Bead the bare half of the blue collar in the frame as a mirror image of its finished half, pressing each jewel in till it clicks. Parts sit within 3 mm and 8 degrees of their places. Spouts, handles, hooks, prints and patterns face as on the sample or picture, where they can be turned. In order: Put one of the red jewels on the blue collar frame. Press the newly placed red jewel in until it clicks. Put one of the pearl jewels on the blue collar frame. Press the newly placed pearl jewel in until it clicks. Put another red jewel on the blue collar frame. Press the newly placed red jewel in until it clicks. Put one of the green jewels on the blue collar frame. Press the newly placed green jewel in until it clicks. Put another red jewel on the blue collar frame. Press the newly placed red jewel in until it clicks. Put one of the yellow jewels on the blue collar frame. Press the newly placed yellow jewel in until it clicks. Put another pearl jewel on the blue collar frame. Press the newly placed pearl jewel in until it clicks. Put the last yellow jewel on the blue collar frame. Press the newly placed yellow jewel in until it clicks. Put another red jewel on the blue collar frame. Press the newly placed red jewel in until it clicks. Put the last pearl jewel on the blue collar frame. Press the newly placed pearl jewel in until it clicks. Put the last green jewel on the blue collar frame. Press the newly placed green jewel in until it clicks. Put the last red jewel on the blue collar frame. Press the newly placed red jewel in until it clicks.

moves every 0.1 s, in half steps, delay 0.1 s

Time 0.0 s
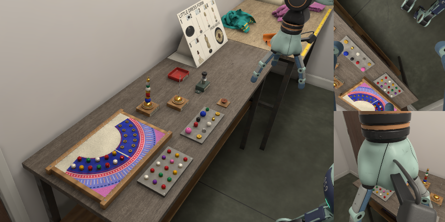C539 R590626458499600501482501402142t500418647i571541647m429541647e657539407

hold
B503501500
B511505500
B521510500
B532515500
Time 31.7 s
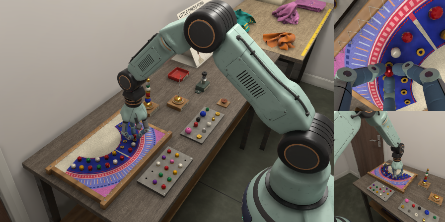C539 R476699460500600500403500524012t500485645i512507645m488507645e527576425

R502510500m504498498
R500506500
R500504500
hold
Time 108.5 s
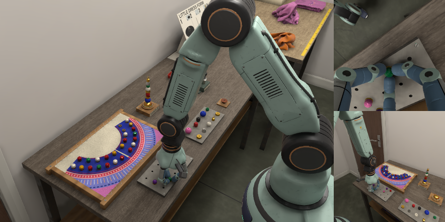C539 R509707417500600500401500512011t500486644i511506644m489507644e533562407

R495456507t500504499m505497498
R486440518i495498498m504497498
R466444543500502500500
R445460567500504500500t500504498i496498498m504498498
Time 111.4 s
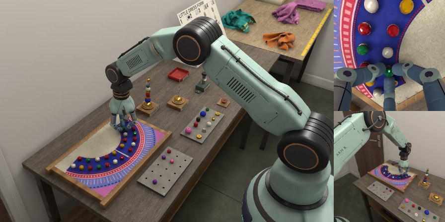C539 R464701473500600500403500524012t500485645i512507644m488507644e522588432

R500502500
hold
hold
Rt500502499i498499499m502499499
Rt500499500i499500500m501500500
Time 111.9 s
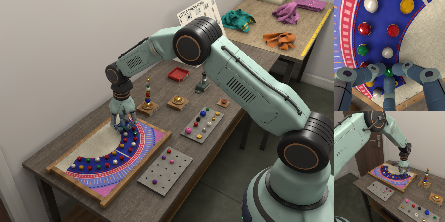C539 R464701473500600500403500524012t500485645i512507644m488507644e521588432

Rt500498500i502501500m498501500
Rt500497500i502501500m498501500
R500502500t500498500m498501500
hold
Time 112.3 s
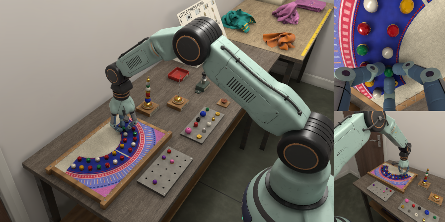C539 R464701473500600500403500524015t500483645i513507645m487508644e521588432

R500494500t500498501i502502501m498501501
R500484500t500498501i503502501m497502501
R502480500t500503501i499500502m501499502
R500484502
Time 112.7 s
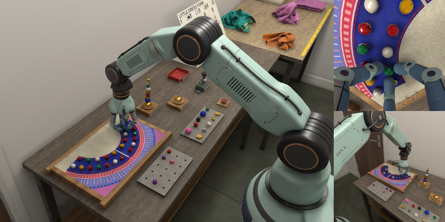C539 R464700473500600500403500524020t500481646i515509645m485509645e522588432

R500490502t500504500
R500496500t500505500i496497500m504498500
Rt500505500i496497500m505497500
Ri495497500
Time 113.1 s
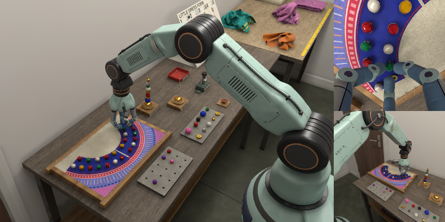C539 R464697473500600500403500524014t500485646i513508647m487508647e522586431

R500502500t500505500i495497500m505497500
R500504500t500505500i495497500m505497500
R500506500t500505500i495497500m505497500
R500510500i497499499m503498499
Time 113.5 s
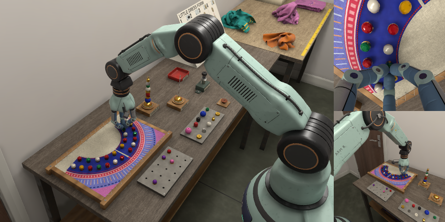C539 R464698473500600500403500524002t500491647i508504647m492505647e522587431

R500512500t500504498i494497497m506497497
R500516500t500506496i491495494m509495494
R500520500
R502524500t500506497m509495495
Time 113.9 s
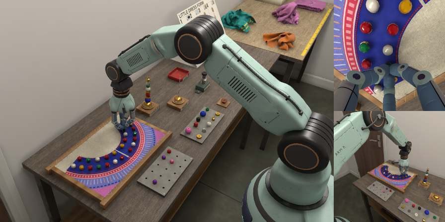C539 R464699473500600500403500524000t500492647i507504647m493504647e522587431

R502526500
hold
hold
R502512500
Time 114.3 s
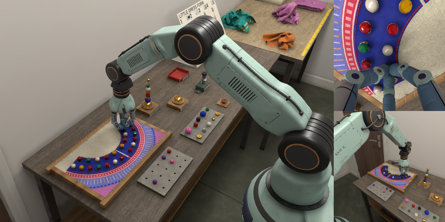C539 R464699473499600500403499524000t500492646i508504647m493504647e522587432

R502498500
R502488500t500502498i495498497m505498497
R507480495t500494500i504502499m496502499
R528474484500504500500t500489500i509505500m490505500
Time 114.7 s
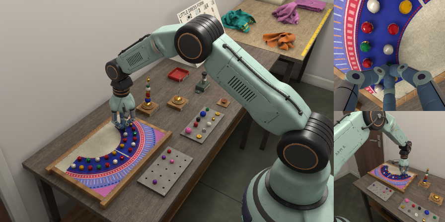C539 R464697473500600500403500524000t500492646i507504646m494504647e522587431

R551474474500506500500t500489500i509505500m490505500
R571482463500508500500t500493501
R588492453500508498500
R594498450500510498500m499501500
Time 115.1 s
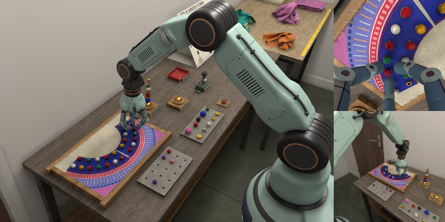C539 R477693466500600500404500529020t500481647i515509646m484509646e528576427

R596500450500512498500
R598500449500514498500
R590502453500514500500
R575514459500512498500
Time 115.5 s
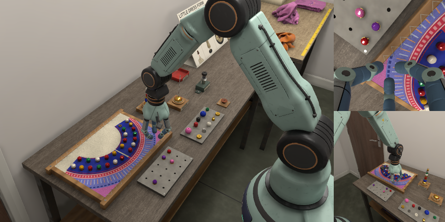C539 R498693455500600500407500537021t500481647i516509646m484509646e538563422

R560526467500510498500
R534530483498508498500
R513524494498506500500
R504514499
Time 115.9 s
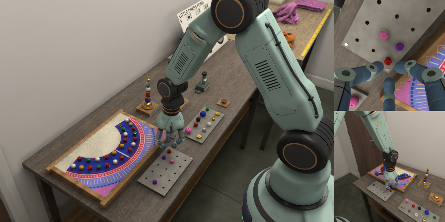C539 R508698450500600500410500544021t500481647i516509646m484509646e541560420

hold
hold
hold
R500514500
R500528502
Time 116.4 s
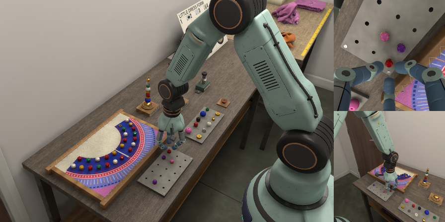C539 R509699450500600500410500544021t500481647i516509646m484509646e540561421

R500530502
R500528500
R500522500
R500516500
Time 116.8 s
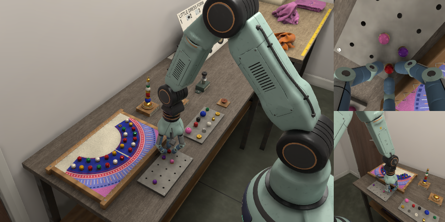C539 R509705450500600500410500544021t500481647i516509646m484509646e537565424

R498510500
hold
R498510500500500500500t500499500i501501501
hold
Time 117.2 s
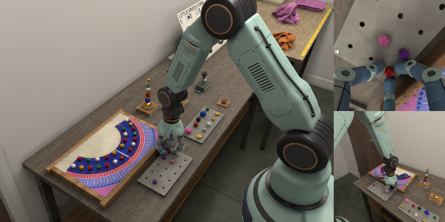C539 R509706450500600500410500545021t500481647i516509646m484509646e536566424

hold
Rt500501500
Rt500504498i495498498m504498498
Rt500508497i490495496m509495496
Rt500510496i487493494m513493494
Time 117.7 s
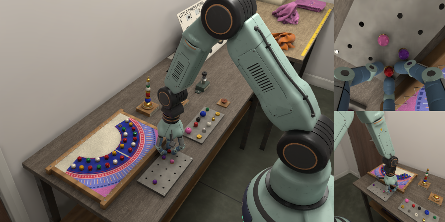C539 R509707450500600500410500545018t500482646i514508645m485508645e536566424

hold
Ri491495495
hold
hold
R498496500t500506498i493496496m507497496
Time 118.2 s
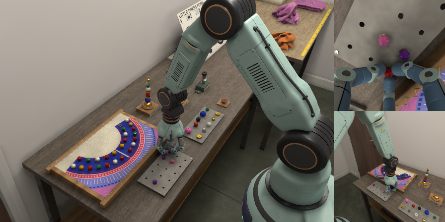C539 R509707450501600500410501545011t500485644i511506644m488506644e536566424

R498482500t500505498i494497497m506497497
R494456503t500504498m505498497
R487440508500498500500i495498498m505498498
R459442526500496500500t500503499
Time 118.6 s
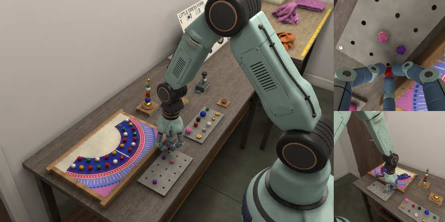C539 R508700450500600500410500544012t500485645i511506644m488507644e538563422

R431460542500496500500m504498498
R415480553500494500500
R409494556500494500500i496498498
R409502556500494500500
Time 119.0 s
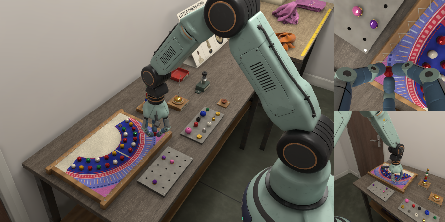C539 R493693459500600500409501541012t500485645i511507645m488507644e538564422

R405502556500494500500
R407502556500492502500
R411502553502492502500
R420504548502494502500
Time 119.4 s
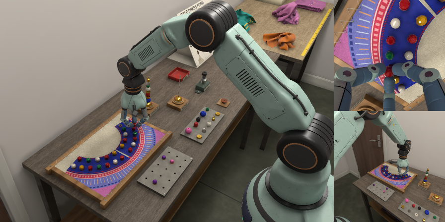C539 R473693472501600499407501536012t500485645i512507645m488507644e528577429

R435506540500496502500
R457508526500496502500
R476510516
R489506506
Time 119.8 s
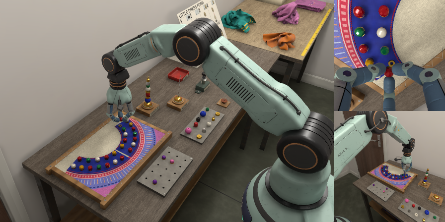C539 R460694479501600499406501533012t500485645i512507645m488507644e522590434

R496502503
Rm504499498
hold
R500502500
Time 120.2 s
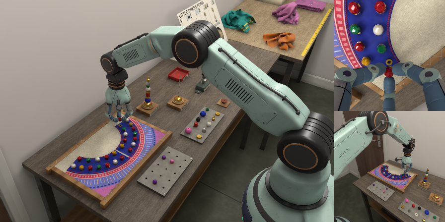C539 R459695479500600500405500533012t500485645i512507645m488507644e521592434

R500512500i496499498m504498498
R500522500
R500524500
R500520498
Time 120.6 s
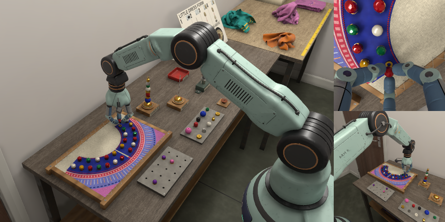C539 R459698479500600500406500533012t500485645i512507645m488507644e521593435

R500516498
R500512500
hold
R500502500i496498498
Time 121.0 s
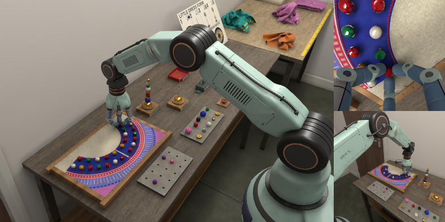C539 R459701479500600500406500533012t500485645i511507644m488507644e520595435

R500502500
hold
hold
Rt500501499i498499499m502499499
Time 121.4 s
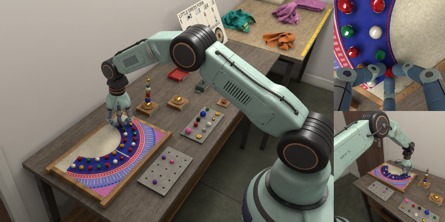C539 R459701479500600500405500533012t500485645i511507644m488507644e520595435

Rt500499500i499500500m501500500
Rt500498500i502501500m498501500
Rt500498500m498501500
Ri502501500
Rt500499500
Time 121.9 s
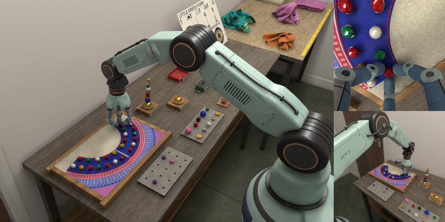C539 R459701479500600500406500533015t500483645i513508645m487508645e520595435

R500494500t500498501i503501501m498501501
R500484500t500497501i503502501m497502501
R500480502t500502501i499499502m501500502
R500486502t500503501i499499502
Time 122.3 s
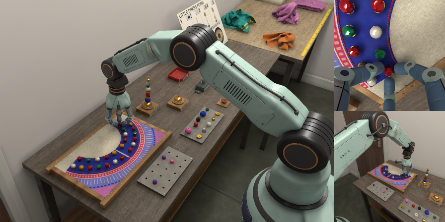C539 R459700479500600500405500533020t500481646i515509645m485509645e520594435

R500492500i498498501
Rt500504500i496497500m504497500
R500498500t500505500i495497500m504497500
Rt500505500m504497500
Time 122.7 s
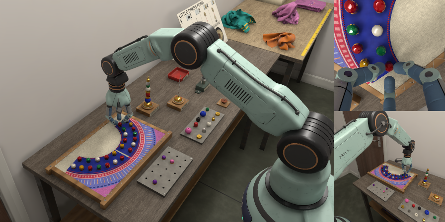C539 R460698479500600500405500533015t500485647i513508647m487508647e521593435

R500502500t500505500i495497500m504497500
Rt500505500i495497500m505497500
R500506500t500505500i495497500m505498500
R500510500t500505500i495497500m505498500
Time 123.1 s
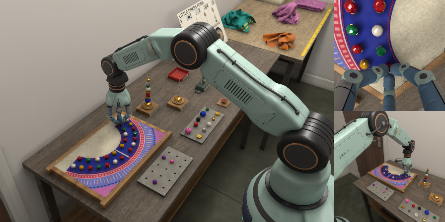C539 R460698479500600500406500533003t500491647i508505647m491505647e520593435

R500514500t500504498i494496496m506497497
R500516500t500506496i491495494m508495494
R500522500
R502526500t500507497i489494494m510494494
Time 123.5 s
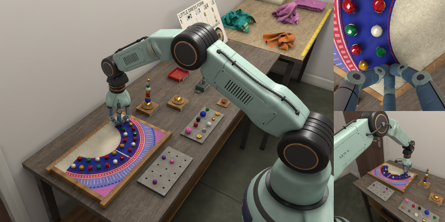C539 R459699479500600500405500533000t500492647i507504648m493504647e520594435

R500524500t500508496i488493493m511494494
R500524500i487492492m512493493
Rt500505498i491494495m508495496
hold
hold
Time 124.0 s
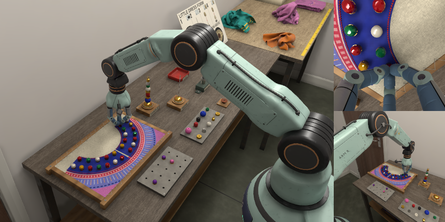C539 R460699479500600500405500533001t500493646i507505648m492505647e520594435

R500510500
R500498500i491495495
R500488500t500496500i499499498m500499498
R500480500t500481501i514508500m486508500
R502462500t500475500i525514500m475514500
